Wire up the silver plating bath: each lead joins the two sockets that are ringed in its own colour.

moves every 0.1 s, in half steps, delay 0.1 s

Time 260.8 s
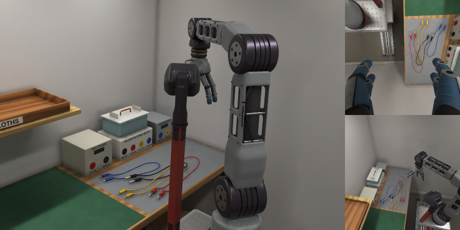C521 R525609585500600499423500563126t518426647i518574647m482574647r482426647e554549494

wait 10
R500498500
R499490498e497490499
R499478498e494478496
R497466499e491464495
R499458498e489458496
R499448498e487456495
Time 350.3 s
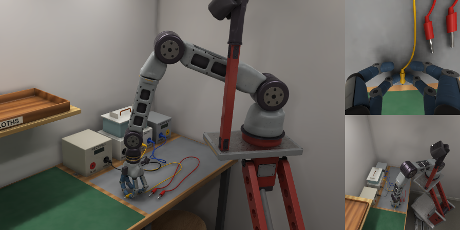C521 R467715578500600499575500434030t518477631i518523631m482511645r482488645e498562581

R510444526500502500500m500483492r500517492
R517430545500506500500r500518492
R533430573499514498500
R544440596501522497500r500518491
R553458610502532499500
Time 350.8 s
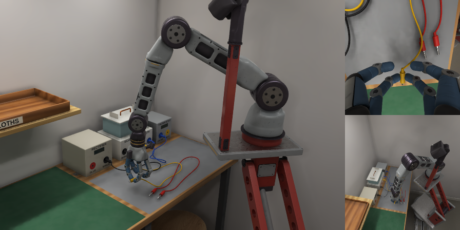C521 R473699593500600499568499427030t518477631i518523631m482511645r482488645e505547592

R557470608500538500500
R559482609500544500500
R559486609500546500500
R560492606501546497500
R560494606501546497500
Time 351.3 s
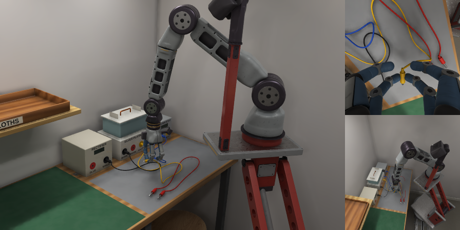C521 R490694623500600499532499405030t518477631i518523631m482511645r482489645e513540614

R559496609502546499500
R558498610500546500500
R558500610500546500500
R557502608502546499500
R555504609502546499500
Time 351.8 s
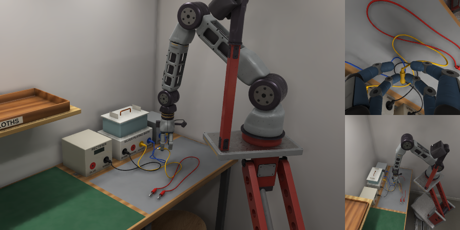C521 R503694648500600499496499400030t518477631i518523631m482511645r482489645e524539636

R553508610501546497500
R550510613500546500500
R546512613502546499500
R541518616502546499500
R534524617502542499500
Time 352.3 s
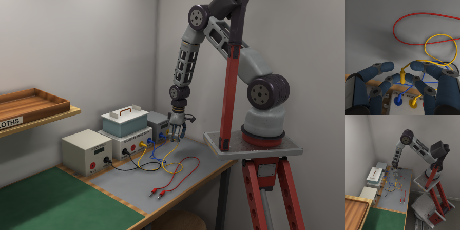C521 R515697677500600499456499410030t518477631i518523631m482511645r482489645e536544655

R526530618504536503500
R516534616504528505500
R503536603505518506500
R491534587504508505500
R481526562
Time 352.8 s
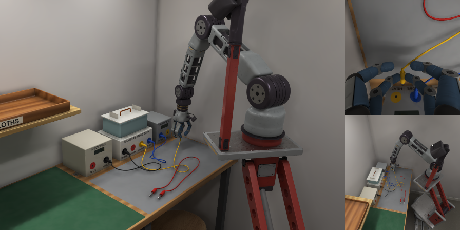C521 R518705705497600502437499422030t518477631i518523631m482511645r482489645e543557669

R478518542
R485508520
R495504507
hold
hold
hold
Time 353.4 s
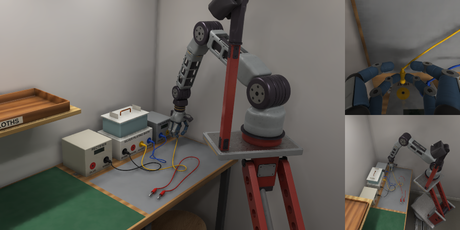C521 R515708710497600503437500422030t518477631i518523631m482511645r482489645e542561671

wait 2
R490496507501500502500
R483492515
R481494516
R484496512
R486500509
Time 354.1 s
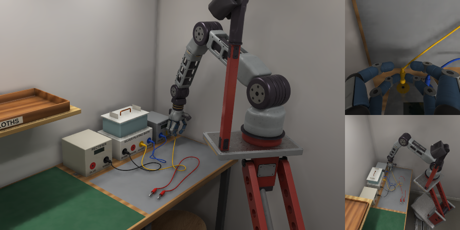C521 R512706713496600503437500422030t518477631i518523631m482511645r482489645e541562671

R491500509
R494500512502490499500
R496496511502484499500
R493496503500506500500
R489498496501528502500
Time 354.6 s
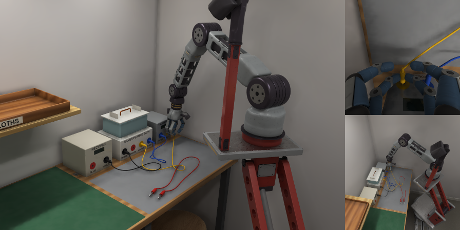C521 R510706715496600503440500420030t518477631i518523631m482511645r482489645e541563671

R492498502501508502500
R498498510501480502500
R497498508500494500500
R490498498500524500500
R491498500501518502500
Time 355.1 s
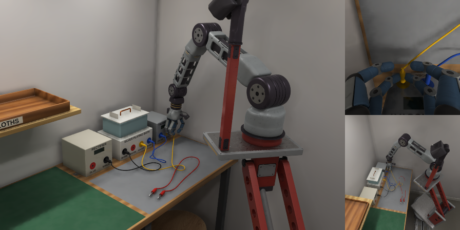C521 R509706714496600503433500426030t518477631i518523631m482511645r482489645e540563671

R496498506501494502500
hold
R498498505502494499500
hold
hold
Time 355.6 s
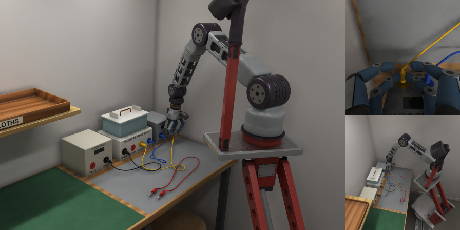C521 R509706715496600503437500422030t518477631i518523631m482511645r482489645e540563671

R495498504501500502500
Rm500508500r500492500
Rm500510499r500490499
Rm500509498
Rm500505500r500495500
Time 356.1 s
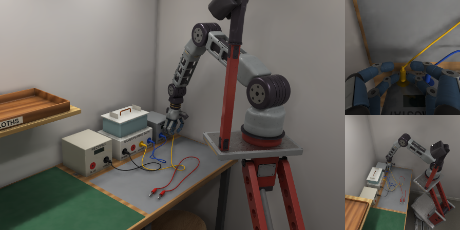C521 R509706716496600504437500422030t518477631i518523631m482519644r482481644e540563671

Rm500499502r500501502
Rm500497502r500503502
Rm500496502r500504502
hold
hold
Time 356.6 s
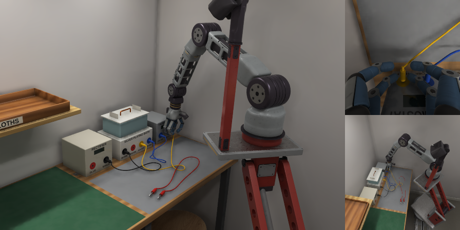C521 R509706716496600504437500422030t518477631i518523631m482517647r482483647e540563671

hold
R509502491
R519502484
R524502480
R521504483
R513504489
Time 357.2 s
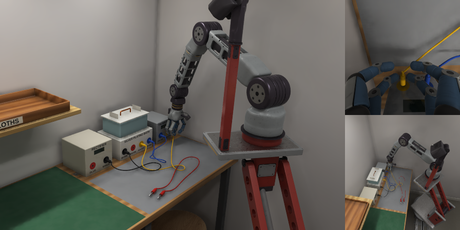C521 R512706712496600504437500422030t518477631i518523631m482517647r482484647e541561671

R505500497
hold
hold
Rm500491500r500508500
Rm500481492r500519492
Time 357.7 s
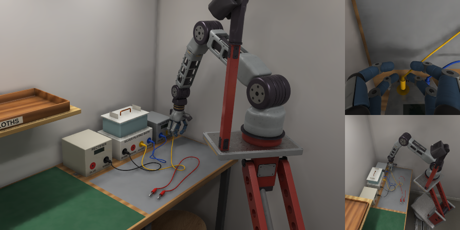C521 R514706712496600504437500422029t518478631i518523631m482513647r482487647e542561671

Rm500481492r500519492
Rm500485492r500518491
Rm500482491r500518491
hold
hold
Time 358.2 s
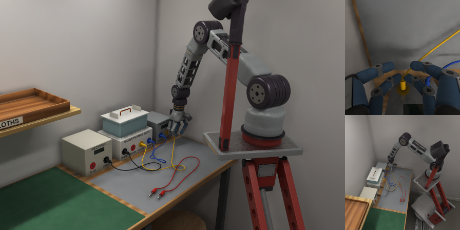C521 R514707712496600504437500422030t518477631i518523631m482509645r482491645e542561671

hold
hold
hold
R500504500
R498504501
R492502506
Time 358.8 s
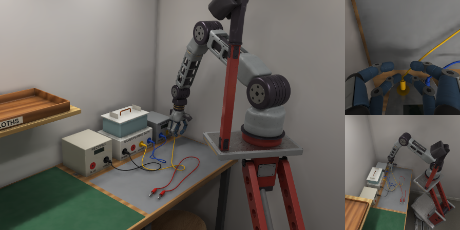C521 R513707712496600504437500422030t518477631i518523631m482509645r482491645e542561671

R484498512
R481496516
R479496517
R484498512
hold
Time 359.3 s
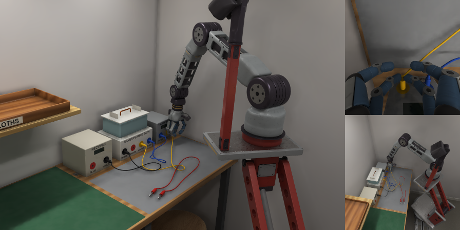C521 R512707713497600502437500422030t518477631i518523631m482508645r482491645e541563671

R493496508
R497498504
R497498504
R497498504
hold
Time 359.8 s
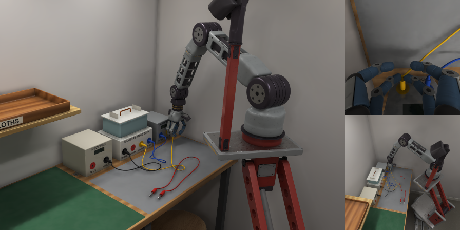C521 R512707713496600503437500422030t518477631i518523631m482508645r482491645e541562671

hold
Rm500510499r500490499
Rm500509498r500491498
hold
Rm500507500r500493500
Rm500501502r500499502
Rm500498503r500502503
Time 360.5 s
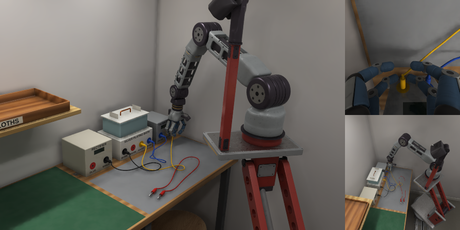C521 R511707713496600504437500422030t518477631i518523631m482519643r482481644e541562671

Rm500496503r500504503
hold
hold
R505482491
R511464477r500501500
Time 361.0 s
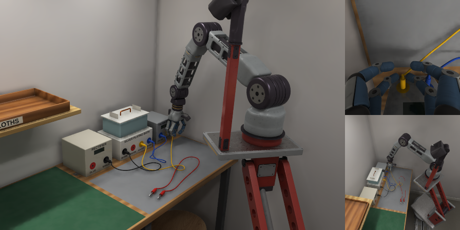C521 R512707713496600504437500422030t518477631i518523631m482515646r482485647e541561671

R515452448497496499500
R516456423496490495500
R512462401495480494500
R507468390495468494500
R499476387497454495500
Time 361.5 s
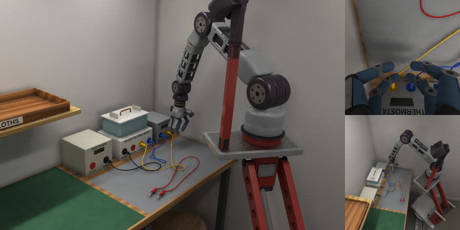C521 R515696695498600501445500416030t518477631i518523631m482515646r482485647e540546661

R493480390498446496500
R485486392499444498500
R482486393498444501500
R477488393498442501500
R474488397500442500500
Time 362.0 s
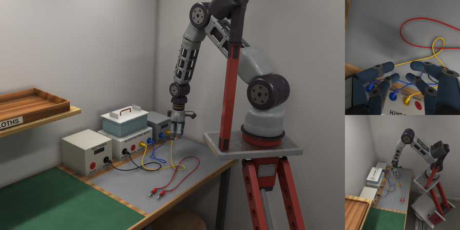C521 R512691667500600500490500400030t518477631i518523631m482515646r482485647e533538646

R470490397500442500500
R470492397500442500500
R469496395499444498500
R469496395499444498500
R467496396498444501500
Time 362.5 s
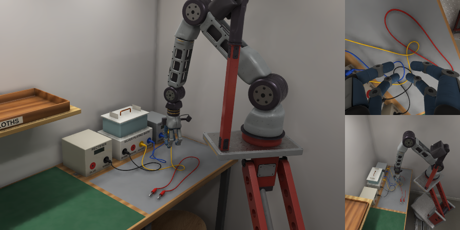C521 R505689640500600500541500409030t518477631i518523631m482515646r482485647e524534627

R467498396498444501500
R466502394498444501500
R466506394500446500500
R470508392500450500500
R470508392500458500500
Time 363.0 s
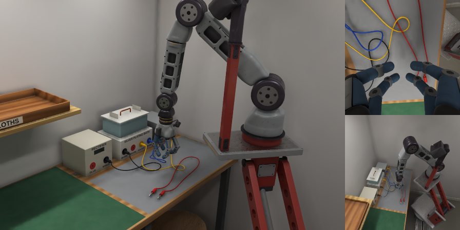C521 R496690611500600500582500442030t518477631i518523631m482515646r482485647e516534606

R475510403498470501500
R482510417498482501500
R489510436498492501500
R491506453
R495504476
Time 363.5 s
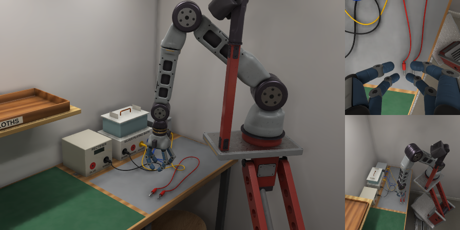C521 R492692592500600500590500456030t518477631i518523631m482515646r482485647e512537591

R498502492500500500500
hold
hold
R500518500
R500542500500498500500
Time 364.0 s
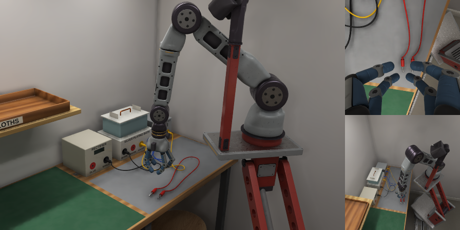C521 R492693590500600500590500456030t518477631i518523631m482515646r482485647e511538590

R498568501
R500582500500498500500
R500578500
R502564499
R500544500
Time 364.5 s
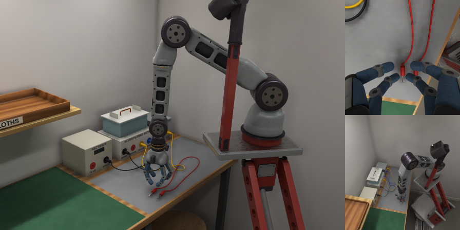C521 R492710590500600500590500457030t518477631i518523631m482515646r482485647e501554590

R502532499
R500524500
R500522500
R500522500500498500500
Rm500499503r500499502
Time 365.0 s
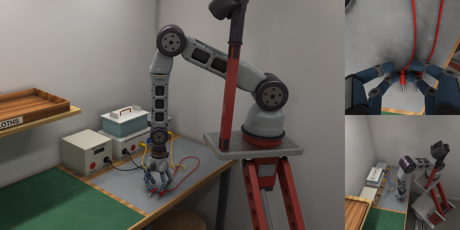C521 R492716590499600500590500457030t518477631i518523631m482515645r482486645e499558590

Rm500495502r500500503
Rm500492502r500501503
Rm500490501r500510500
Rm500482493r500518493
hold
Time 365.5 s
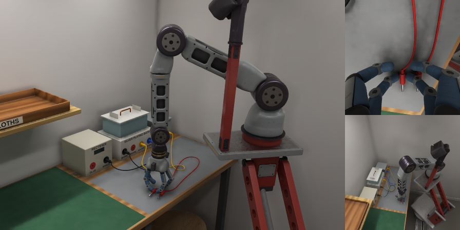C521 R492715590499600499591501458030t518477631i518523631m482514647r482486647e499558590

hold
hold
hold
hold
hold
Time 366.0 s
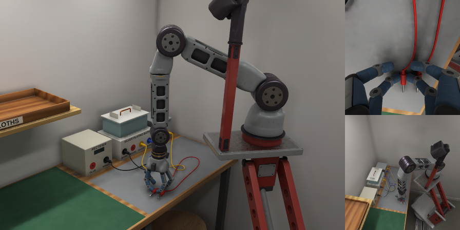C521 R492716590499600499591500458030t518477631i518523631m482514644r482489645e499558590

hold
hold
hold
R498510501
R498500501
R496486500
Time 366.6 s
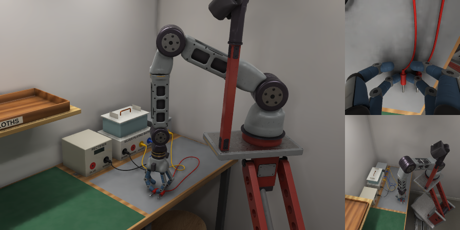C521 R492716590500600500591500458030t518477631i518523631m482514645r482489645e499558590

R494468501500502500500r500515493
R492444502500508500500r500517492
R487430504500514500500
R477428507500530500500
R466436508499548498500
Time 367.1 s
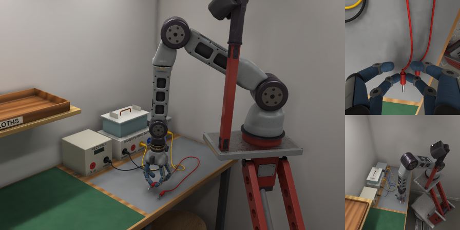C521 R490704590499600500588500452030t518477631i518523631m482513646r482489645e506546590

R460450508499558498500
R454464507500560500500
R449478505500560500500
R446486504500560500500
R443492506500560500500
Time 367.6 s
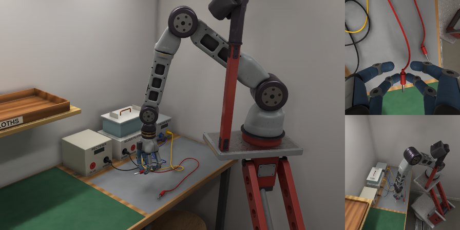C521 R478694592500600500552500415030t518477631i518523631m482513646r482489645e509541591

R443496506500560500500
R440502505500560500500
R440506505498560501500
R441512506498558501500
R444518509500558500500
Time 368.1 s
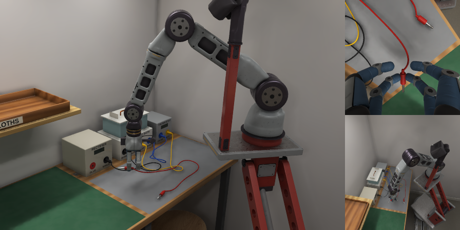C521 R463694593500600500502500400030t518477631i518523631m482513646r482489645e505547592

R443522510501560502500
R444524512500560504500
R443528516501558506500
R441532520503554505500
R440534527503542505500
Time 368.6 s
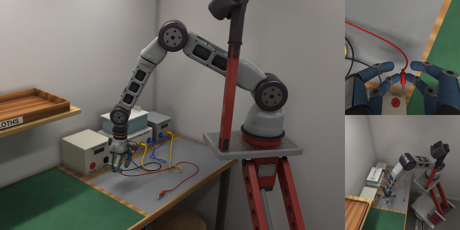C521 R448700596498600501452500413030t518477631i518523631m482513646r482489645e499558594

R442534532503526505500
R450528531502512504500
R463520525
R480510514
hold
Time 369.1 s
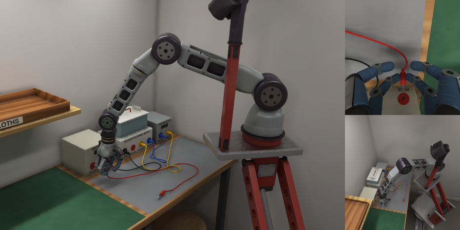C521 R436707603496600503438500422030t518477631i518523631m482513646r482489645e495568597

hold
hold
R493500508500502500500
R486500513
R483500515
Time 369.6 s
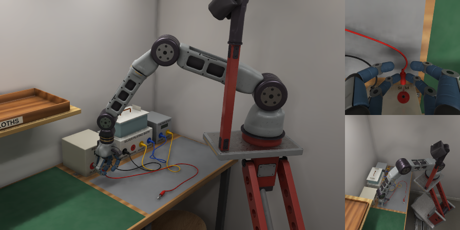C521 R434707605496600503437500422030t518477631i518523631m482513646r482489645e495569598

R486498511
R489500510
R492500506
R492500506
R492498506
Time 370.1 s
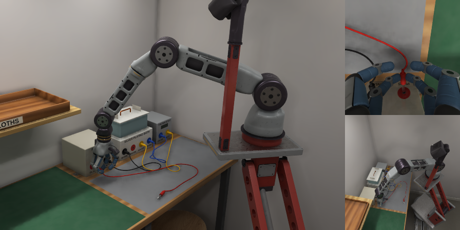C521 R432707607496600503437500422030t518477631i518523631m482513646r482489645e495571599

R492498506
R490498507
R488498508
R488498508
R488498508
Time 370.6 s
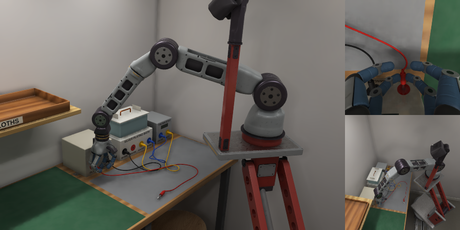C521 R429707609496600503437500422030t518477631i518523631m482513646r482489645e494573600

R487498511
hold
hold
hold
Rm500506500r500492500
Rm500509500r500490499
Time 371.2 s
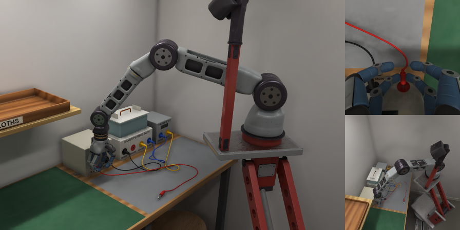C521 R428707610496600503437500422030t518477631i518523631m482513646r482489645e494574601

Rm500511499r500491498
Rm500505500r500495500
Rm500498501r500501502
Rm500495501r500503502
Rm500495501r500504502
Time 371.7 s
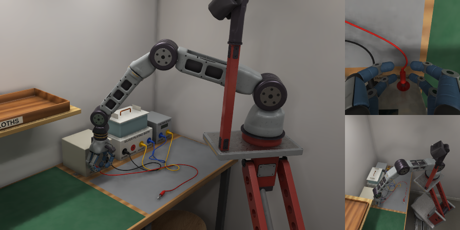C521 R428707610496600503437500422030t518477631i518523631m482521646r482480645e494574601

hold
hold
hold
hold
hold
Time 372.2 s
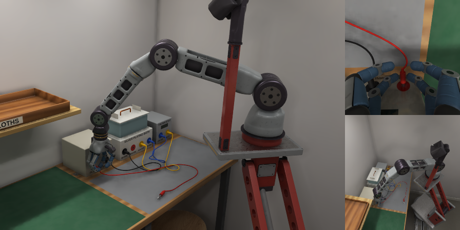C521 R428706610496600503437500422030t518477631i518523631m482517647r482484647e494574601

R511502490502500499500
R523506482
R519504484
hold
hold
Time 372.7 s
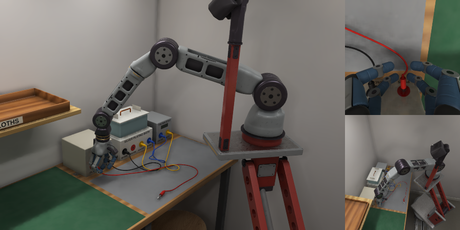C521 R431707608496600504437500422030t518477631i518523631m482517647r482484647e494572599

hold
Rm500482492r500518492
Rm500481492r500519492
Rm500482491r500518491
Rm500482491r500518491
hold
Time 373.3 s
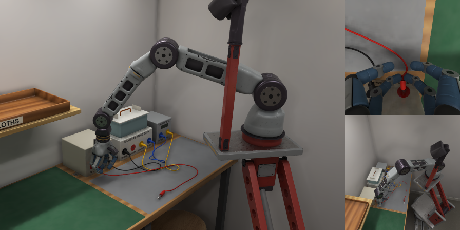C521 R431707607496600504437501422029t518477631i518523631m482510644r482491644e494572599

hold
Rr500517491
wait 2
R500502500
R498504501
R493502503
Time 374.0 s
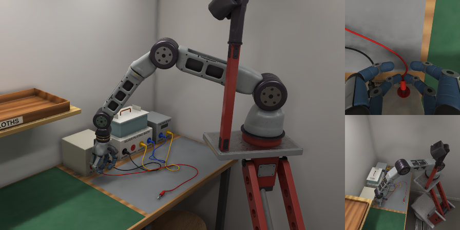C521 R431708607496600504437500422030t518477631i518523631m482509644r482491644e494572599

R486498509
R482496513500500500500
R479496517
R476494518
R479498517
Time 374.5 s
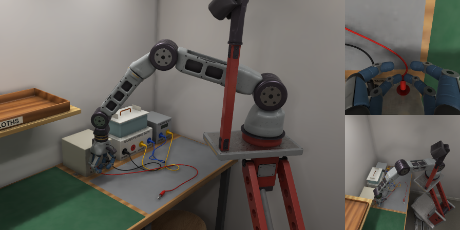C521 R428707609497600503437501422030t518477631i518523631m482510644r482492643e494574600

R484498512
hold
R492500506
R496502502
hold
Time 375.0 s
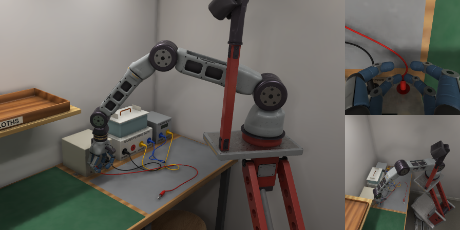C521 R428708609497600504437501422030t518477631i518523631m482510644r482492643e494574600

hold
Rm500502499r500497499
Rm500509499r500491499
Rm500509498r500491498
R497500504m500509498r500491498
Rm500504501r500495501
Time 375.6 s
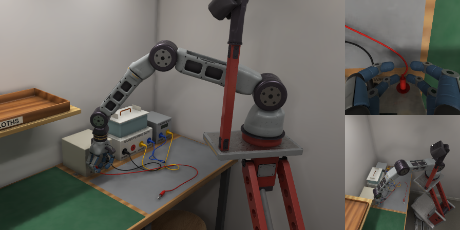C521 R428708610496600504437501422030t518477631i518523631m482518642r482483641e494575601

Rm500499503r500501503
Rm500494503r500506503
Rm500495502r500506502
Rm500497502r500502503
Rr500500502
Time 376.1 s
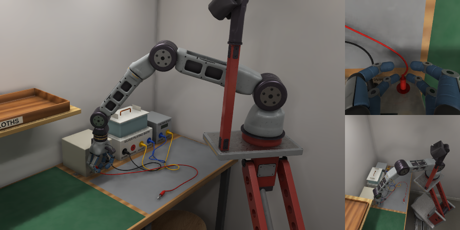C521 R428708610496600504437501422030t518477631i518523631m482515646r482485646e494575601

hold
hold
R510480493
R523462484500498500500
R549448472497488499500
R572452465496474495500
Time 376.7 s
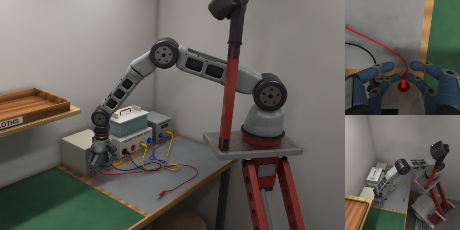C521 R431703608496600504438500421030t518477631i518523631m482515646r482485646e496566599

R585458463497454493500
R586468467497440493500
R585476474497432495500
R583480478499428498500
R581484479500428500500
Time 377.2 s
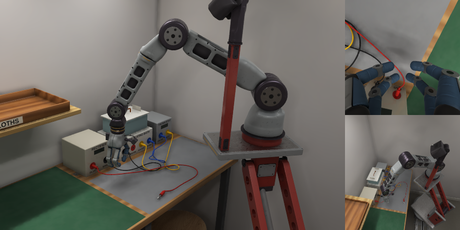C521 R453694599500600500480500402030t518477631i518523631m482515646r482485646e504549596

R582484480502428499500
R582486480501428497500
R582488480499428498500
R580492481500428500500
R578496482500426500500
